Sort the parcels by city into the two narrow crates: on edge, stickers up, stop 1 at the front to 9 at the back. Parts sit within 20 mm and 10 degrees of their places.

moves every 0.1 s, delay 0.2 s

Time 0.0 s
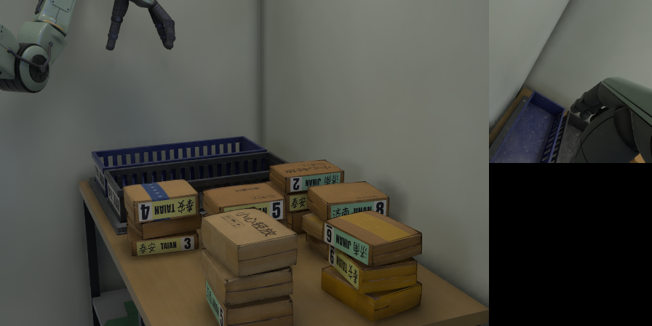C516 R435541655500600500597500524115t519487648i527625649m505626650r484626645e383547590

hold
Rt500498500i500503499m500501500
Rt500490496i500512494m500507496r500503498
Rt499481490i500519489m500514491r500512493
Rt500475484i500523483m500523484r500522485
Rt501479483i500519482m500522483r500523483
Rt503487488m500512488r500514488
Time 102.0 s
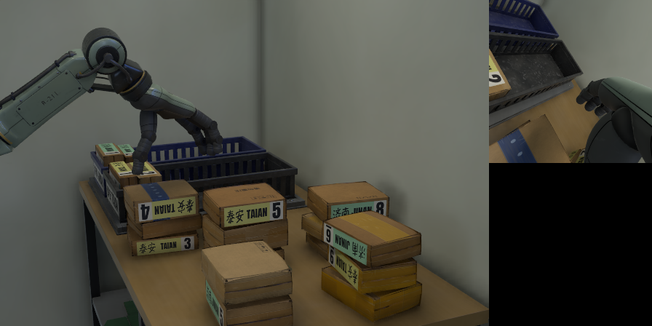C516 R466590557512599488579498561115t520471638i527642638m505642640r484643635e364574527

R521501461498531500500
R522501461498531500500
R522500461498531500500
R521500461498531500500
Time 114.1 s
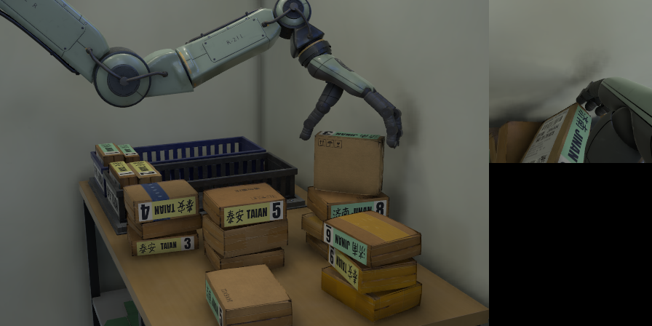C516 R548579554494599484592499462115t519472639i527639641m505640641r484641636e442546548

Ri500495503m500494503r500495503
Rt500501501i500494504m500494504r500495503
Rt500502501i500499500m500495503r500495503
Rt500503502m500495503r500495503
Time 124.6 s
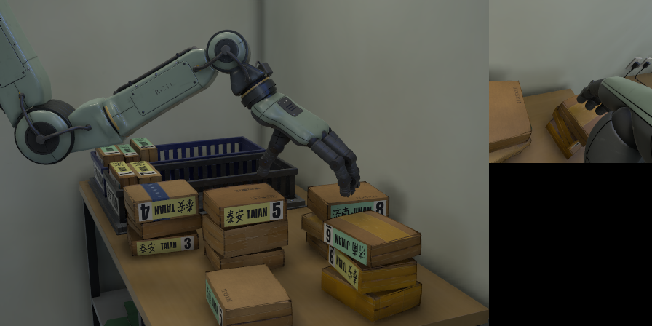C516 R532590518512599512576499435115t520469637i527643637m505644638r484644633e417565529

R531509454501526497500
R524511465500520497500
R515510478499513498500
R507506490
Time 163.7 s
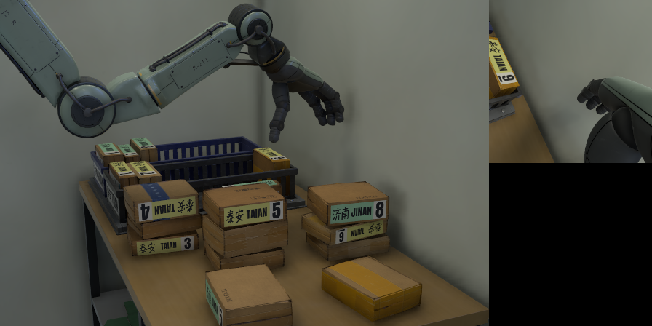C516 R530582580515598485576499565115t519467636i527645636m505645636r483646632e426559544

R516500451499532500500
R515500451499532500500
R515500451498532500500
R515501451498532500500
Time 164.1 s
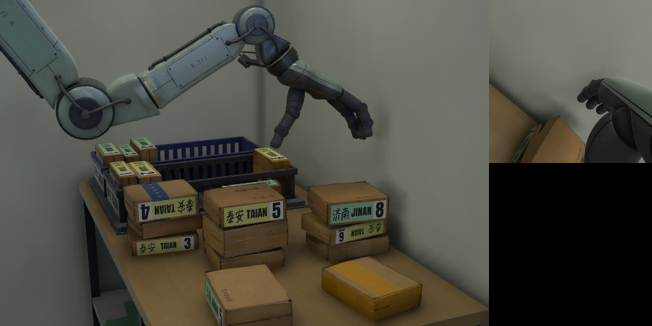C516 R537581558505598480598499521115t519467636i527645636m505645636r483646632e428559541

R515500451499532500500
R515501450499532500500
R515500450499532500500
R515500450499532500500
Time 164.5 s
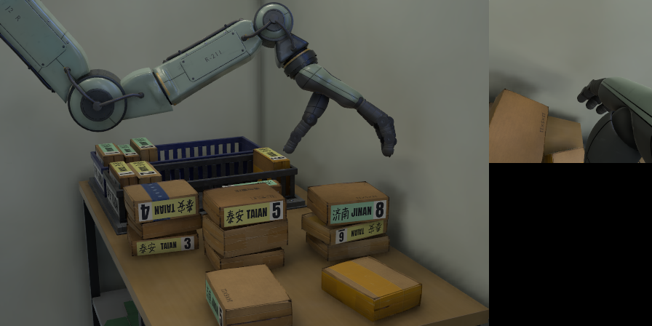C516 R544582534493598480594500466115t520467636i527645636m505645636r483646632e436553539

R515500451499532500500
R513502454499529500500
R511505461499524500500
R510507466499521500500
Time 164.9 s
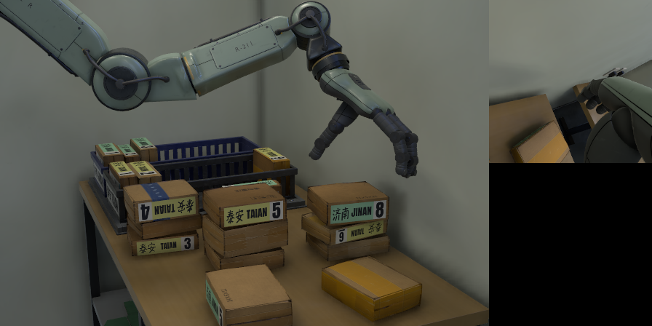C516 R549582516486598485572500431115t520467636i527645636m505645636r483646632e449542535

R508509472499518500500
R506510480500513500500
R503508488500507500500
hold
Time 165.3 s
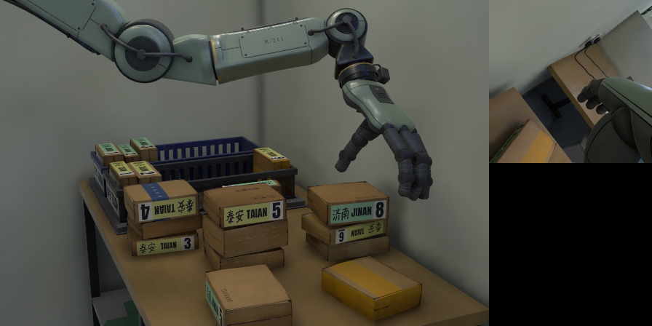C516 R553586503481598490549501413115t520467636i527645636m505645636r483646632e458530531

R500500500499500499500
hold
hold
R500503500
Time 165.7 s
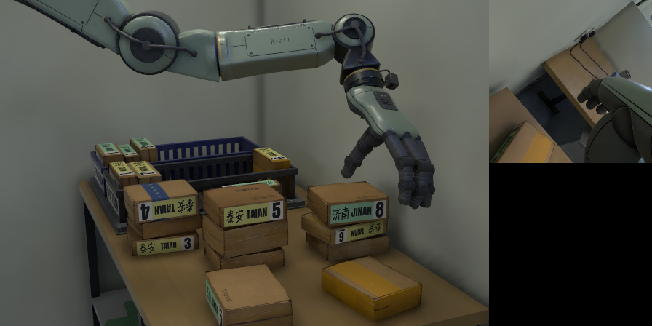C516 R553586502482598489548499413115t519467636i527645636m505645636r483646632e459529531

R500508500e500508500
R500515500e500516500
R500521501e500520500
R500524501e501519500
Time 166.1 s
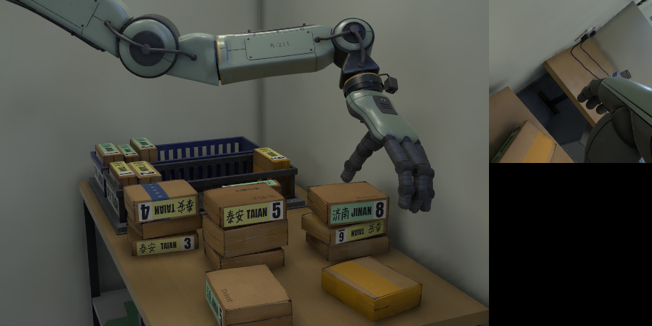C516 R553592502482598489549499413115t520467636i527645636m505645636r483646632e459533531

R500522500e501518500
R500518500e500518500
R500517500e500518500
R500518500e500518500
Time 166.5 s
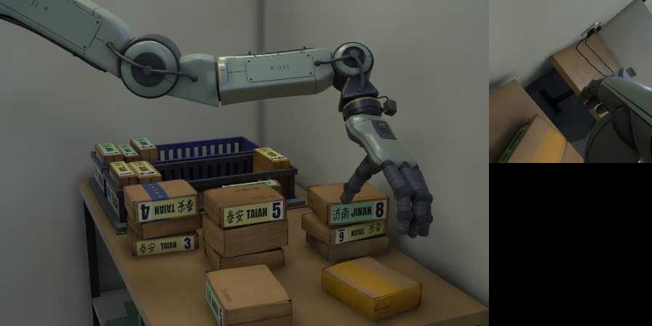C516 R553600502482598489549499413115t520467636i527645636m505645636r483646632e459541531

R500518500e500519500
R500518500e500519500
R499518500e500519500
R499517500e500518500
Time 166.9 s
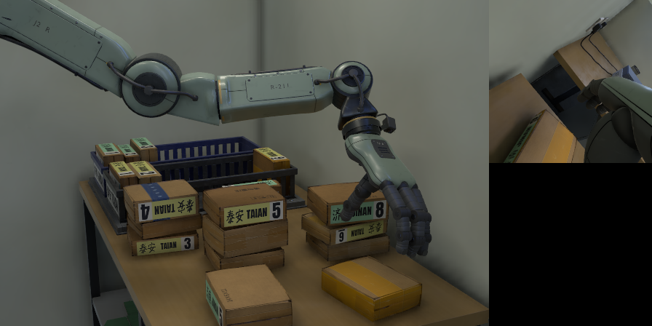C516 R553608502482598489549499413115t520467636i527645636m505645636r483646632e459549531

R500517500e501517500
R500515500e501518500
R500509500e500516500
Re501508500
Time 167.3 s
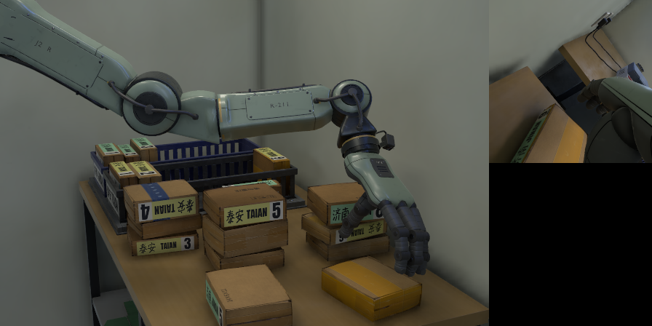C516 R553616502482598489549500413115t520467636i527645636m505645636r483646632e459557531

hold
hold
hold
hold
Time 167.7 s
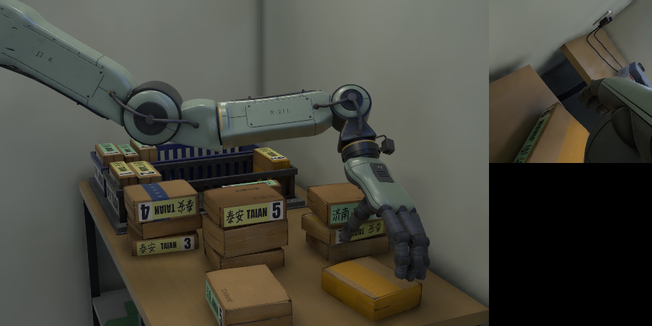C516 R553616502482598489549499413115t520467636i527645636m505645636r483646632e459559531

R499504500
R499509500500499500500m500501500
R498516499500498500500
R498520498501498500500
R498518498
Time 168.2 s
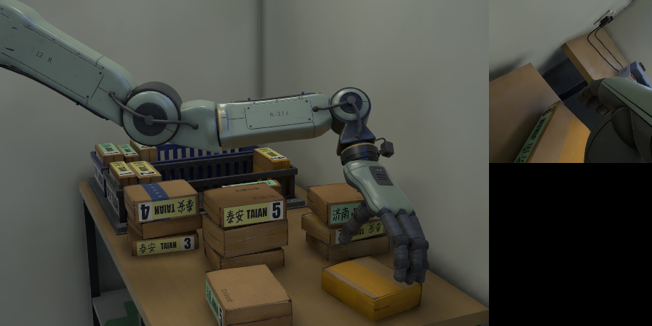C516 R553619502482598489550499413115t520467636i527645636m505645637r483646632e458560531

R499511499500499500500
R499505500
hold
hold
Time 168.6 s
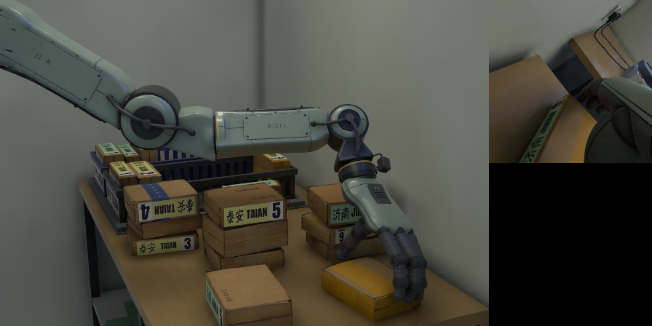C516 R552626502482598489551500414115t520467636i527645636m505646637r483646632e458561530

Rt500502501i500498501m500498501r500497502
Rt500506503i500495504m500495504r500494504
Rm500495504
Ri500496504m500495504r500495504
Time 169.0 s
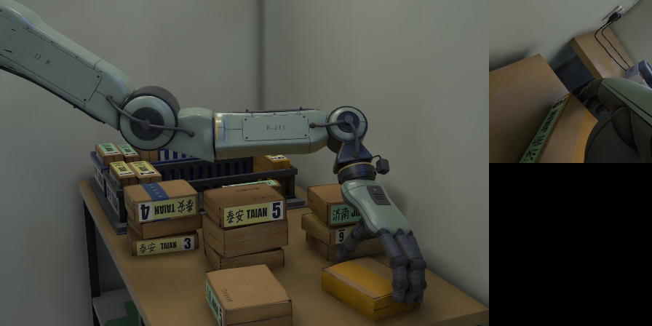C516 R552626502482598489551500414115t520469637i527643637m505644638r483643634e458561530

Ri500495504m500495504r500496503
Rt500501501i500499501m500495504r500496503
Rt500502501i500500499m500495503r500495503
Rt500503502m500494503r500495503
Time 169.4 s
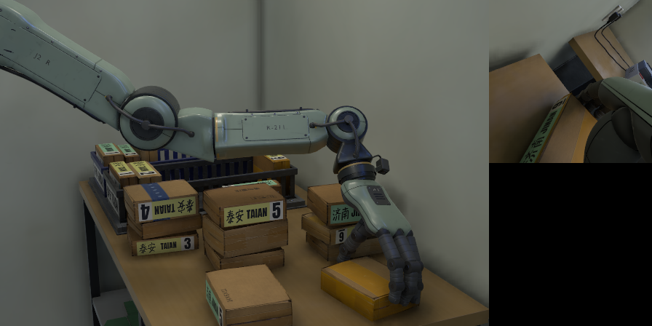C516 R552626502482598489551500414115t519473639i527639641m505636644r483637639e458561530

Rt500504502m500494503r500495503
Rt500504503m500501500r500496503
Rt500502501m500500499r500499501
Rt500506502i500497502m500498500r500499500
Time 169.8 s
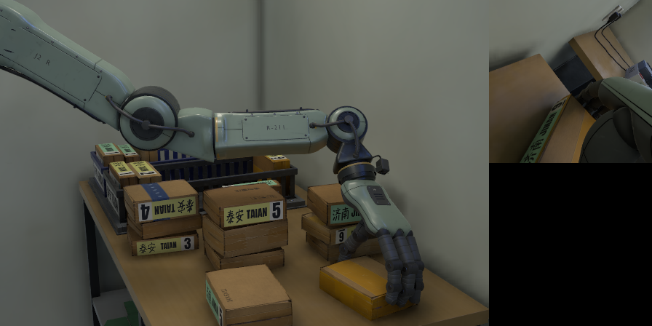C516 R552626502482598489551500414115t520476641i527639640m505633646r483632642e458561530

Rt500511503i500494503m500495501r500498500
Rt500512504i500493503r501497501
Rt500512503i500493502m500493502
Ri500495502
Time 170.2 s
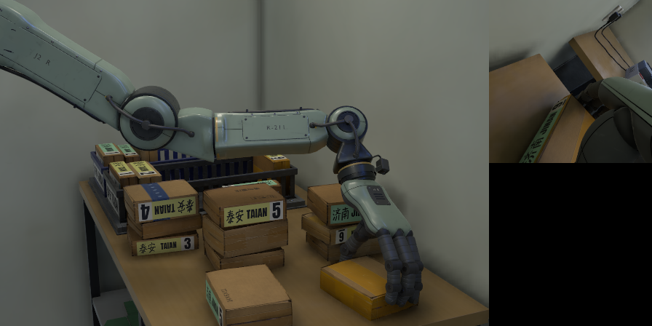C516 R552626502482598489551500414115t520481643i527634642m505632646r484632642e458561530

Rt499511503m500493502r500496501
hold
Rr500495501
Ri500495502r501496501
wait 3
R500499500t498508502
R500492500e500492500
R500483500e500483500
R500475500e500479500
